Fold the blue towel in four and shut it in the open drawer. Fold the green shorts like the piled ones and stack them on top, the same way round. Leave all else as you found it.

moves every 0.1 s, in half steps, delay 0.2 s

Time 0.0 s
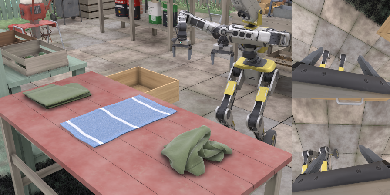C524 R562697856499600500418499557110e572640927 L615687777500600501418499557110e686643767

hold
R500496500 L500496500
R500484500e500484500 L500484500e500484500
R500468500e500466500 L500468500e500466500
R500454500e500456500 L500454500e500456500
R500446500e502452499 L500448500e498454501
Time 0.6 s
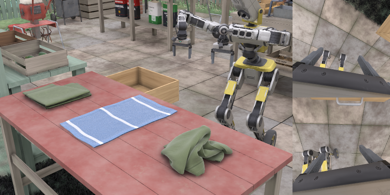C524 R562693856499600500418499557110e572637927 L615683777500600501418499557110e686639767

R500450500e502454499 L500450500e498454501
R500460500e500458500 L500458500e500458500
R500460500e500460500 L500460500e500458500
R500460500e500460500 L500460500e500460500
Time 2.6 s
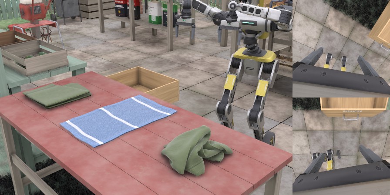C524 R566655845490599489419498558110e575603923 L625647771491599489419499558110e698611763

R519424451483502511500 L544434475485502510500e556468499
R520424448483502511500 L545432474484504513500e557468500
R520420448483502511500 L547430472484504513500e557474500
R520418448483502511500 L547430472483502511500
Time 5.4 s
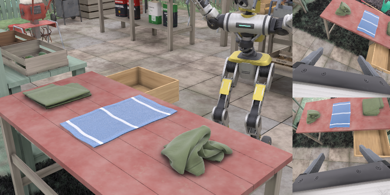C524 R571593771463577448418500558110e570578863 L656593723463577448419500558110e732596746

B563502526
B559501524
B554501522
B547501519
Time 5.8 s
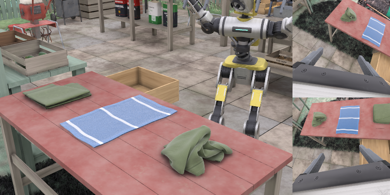C524 R564593738467577445414500551110e556578830 L653593697467577445414499551110e727596727

B538501515
L500500503 B527500511
L498498504 B515500506
B506500501
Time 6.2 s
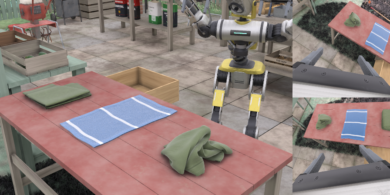C524 R561593717470577444412500547110e548578809 L651593680469577444412499547110e724596714

R501498504 B508500493
B518500483
B530499473
R496504495 B541499463
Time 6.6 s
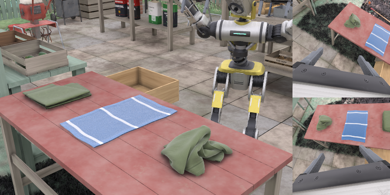C524 R558592716468576444413500549110e547578806 L647592677468577444413500549110e721596708

R497502500 B551498455
B557497449
L495502497 B561497445
B564497443
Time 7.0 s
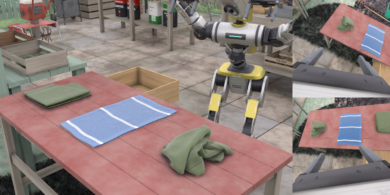C524 R538593709461577449420500560110e539578801 L621593659461577449420499560110e698596681

B564497443
L500500500 B562497444
B557497448
B551497453
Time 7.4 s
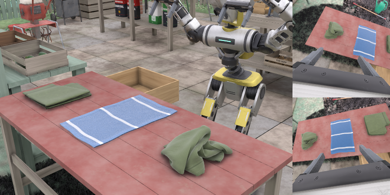C524 R510593705453577456432500573110e528578796 L583593641453577457432499573110e663596649

B543498461
B534499469
L504498502498500501500 B523500479
L504498502 B511500490
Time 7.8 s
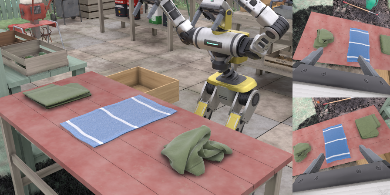C524 R491593705448577462441500581110e519578793 L555593633448577463441500581110e635595630

R503498500 L506498501
hold
hold
hold
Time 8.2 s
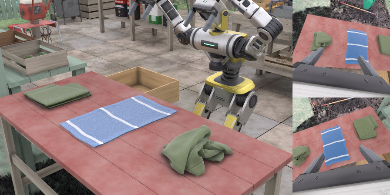C524 R488593706447577463443500582110e518578793 L552593632447576463443500582110e632596628

R500500500
hold
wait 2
B504500499
B513500498
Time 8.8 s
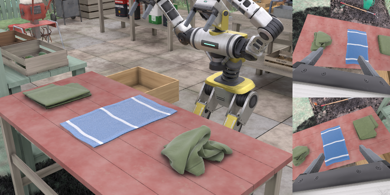C524 R488593706447577463443500582110e518578793 L552593632447576463443500582110e632596628

B526500496
B539500495
B549500493
B556499492
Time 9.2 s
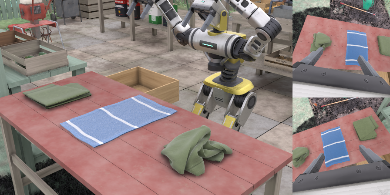C524 R482592702447576464443500582110e511578787 L545593627447576464444500583110e623596621

B561499491
B562500491
B560500491
B555499492
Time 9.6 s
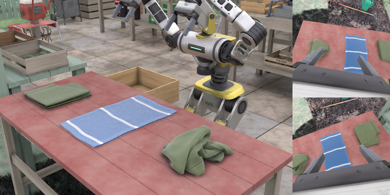C524 R462593689446577465446500584110e492578772 L523593613446576465446500584110e600596604

B547499493
B537500494
B525500496
B513500498
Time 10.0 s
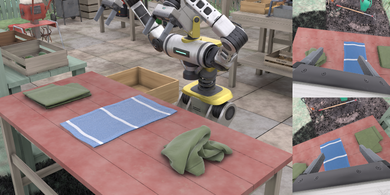C524 R442593677445577466448500585110e476578761 L501593599445577467448500585110e580596590

hold
hold
hold
hold
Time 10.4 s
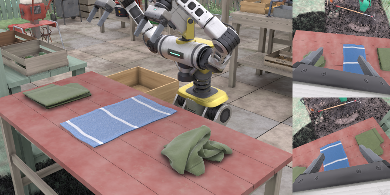C524 R438593675445577467448500585110e474578760 L497593597445577467448500586110e577596588

hold
hold
hold
hold
R497500503
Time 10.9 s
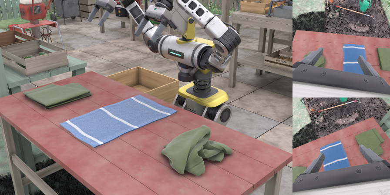C524 R439593675445577467448500585110e474578760 L497593597445576467448500586110e577596588

R493500508497502500500
R489502514495504497500e503504516
R482502519493504495500e506504521
R479502525492504496500e506508526
R474504529489506496500e505510532
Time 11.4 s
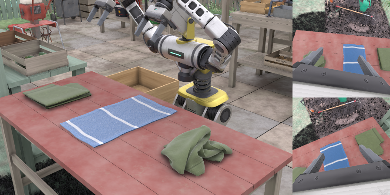C524 R437593677446577466450503586110e474579763 L497593597445576467448500586110e577596588

R472506533488506494500e505512535
R470508537487506493500e506516539
R467512542482508491500e505522545
R465516546481508489500e505526547
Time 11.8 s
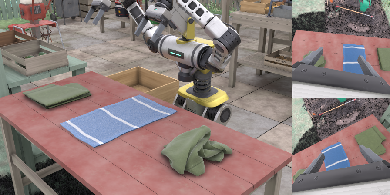C524 R431594684447575461453512588110e476582770 L497593597445576467448500586110e577596588

R465520546480506488500e506530549
R466524543476506486500e506534549
R466528543473506486500e505542550
R469534541472506484500e503546549
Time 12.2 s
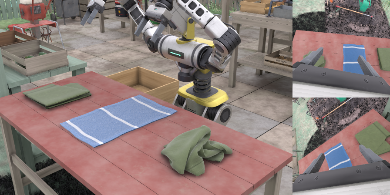C524 R423598694451573452460530587110e477588781 L497593597445576467448500586110e577596588

R469540535469506484500e501554548
R473544527467504481500e498558545
R478548518465502479500e496562539
R482552507462500479500e492568535
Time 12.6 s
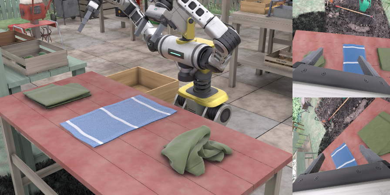C524 R417606702458566438468554578110e477600792 L497593597445576467448500586110e577596588

R486554496461498477500e489572527
R492556483461496477500e484572518
R494556474463496476500e478578510
R486558470467496478500e468584498
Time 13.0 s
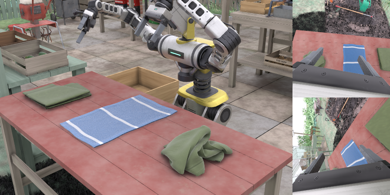C524 R413618702468551420479579558110e475616798 L497593597445576467448500586110e577596588

R469566474476496480500e462586487
R450576479487496484500e453590471
R441588478498494488500e449586456 Le503498500
R445598467507492489500e448578442
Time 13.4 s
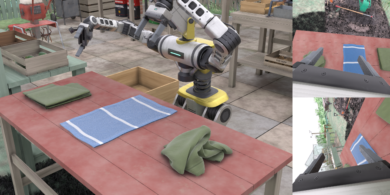C524 R408631696478536409490592539110e466636795 L497593597445576467448500586110e577596588

R459596449512488493500e445562429
R473600432518484493500e449550421
R487594420522480495500e451538411
R501588412524478498500e455526406
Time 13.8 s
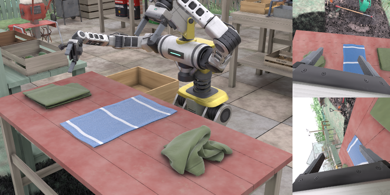C524 R397652687489542410494590543110e454650780 L497593597445576467448500586110e577596588

R511578409527476501500e459512402
R518568411529474505500e466502401
R523556414532474508500e472492399
R526546420533474512500e478486397
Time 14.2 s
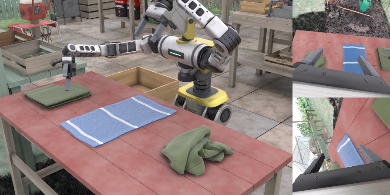C524 R398671667505559419485580558110e445654758 L497593597445576467448500586110e577595588

R525536429533474515500e486476403
R523526440534476516500e491468407
R521516450532478518500e497464413
R516506456531482519500
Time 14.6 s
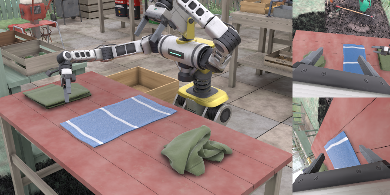C524 R403681651513578439466561571110e441649736 L497593597445576467448500586110e577595588

R511498466532484520500
R509490472530486522500
R505484478526488520500
R502482483524490520500
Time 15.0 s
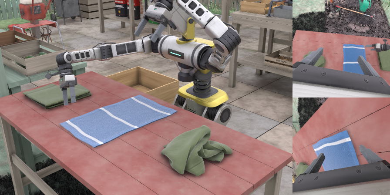C524 R406681642508592462448536577110e443641720 L497593597445576467448500586110e577595588

R499480486521492519500e516460456
R498478488519494518500e517464461
R499476493517494515500
R499480496513496513500
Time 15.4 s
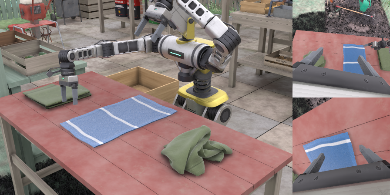C524 R406677638496598479439514578110e447633709 L497593597445576467448500586110e577595588

R497482497509498511500
R499490498507498505500
R499494498504500502500
R499498498501500502500
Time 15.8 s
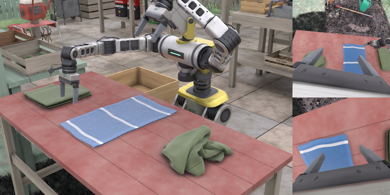C524 R406673637487598488436501577110e449630705 L497593597445576467448500586110e577595588

R500500500
hold
hold
R502500499500500500496 L489518499503500497496
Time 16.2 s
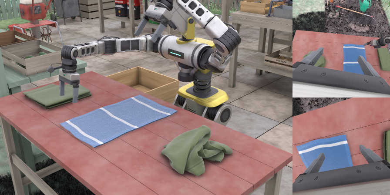C524 R406672637487599489436500577110e449630704 L497593597445576467448500586110e577595588

R500500500500500500491 L475536497503498495491
L466550496504496492500
R500500500500500500494 L462554497505498491494
L459560497508498491500
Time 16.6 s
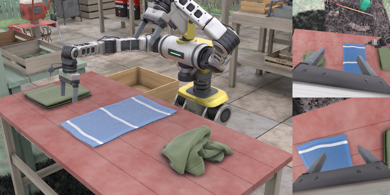C524 R406672637487599489436500577101e449630704 L494598596447579468447500585101e574597588

R500500500500500500493 L457566494508496491493
R500500500 L452570495507496489500
R500500500500500500493 L451574496507496489493
L448578496508496488500e457520501
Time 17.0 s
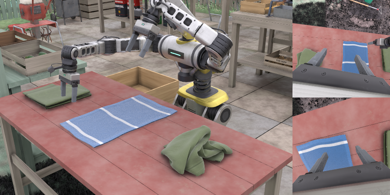C524 R406672637487598489436500577088e449630704 L484612596454584471445499584088e566601587

R500500500500500500492 L447578494510496490492e454520504
L447580494508496488500e449524507
R500500500499500498493 L447580494508496488493e446528510
L445578496508496488500e446530513
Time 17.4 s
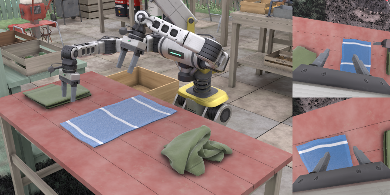C524 R406672637487598489436500577073e449630705 L473629595463590475442499582073e555606588

R500500500500500500493 L445578496508496488493e443530518
R500500500 L448578496508496488500
R500500500500500500494 L451574496510496490494
L452570495508496491500
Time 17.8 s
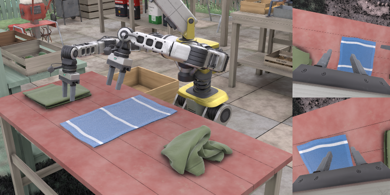C524 R406672637487599489436500577059e449630705 L461647594473594480440499580059e542613592

R500500500500500500495 L453566496505496491495
L458560498505498491500
R500500500500500500496 L462554497507498492496
L468546495505496493500
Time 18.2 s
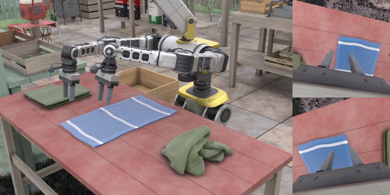C524 R406672637487599489436500577048e449630705 L450662593482597485437500578048e530621599

L472538497503498495500
L483522498
hold
hold
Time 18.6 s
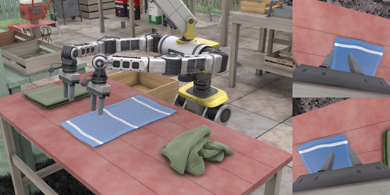C524 R406672637487598489436500577044e449630705 L443672593487599489436500577044e522626608

hold
R494528492497502503500 L494526492497498503500
R486558486495502507497 L489556483497498505497
R478580482493500508500 L484580477495500507500
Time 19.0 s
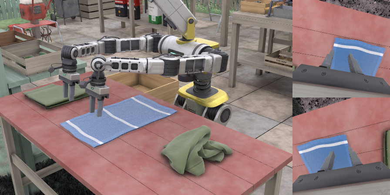C524 R406673637487598488436500577044e449631705 L443673592486598488436500577044e522627608

R477584478493500508500 L481584474493500508500e498536501
R478580479493500508500 L482578478493500508500
R481566482495500507500 L485562481493500508500
R488536492497500505500 L491536489
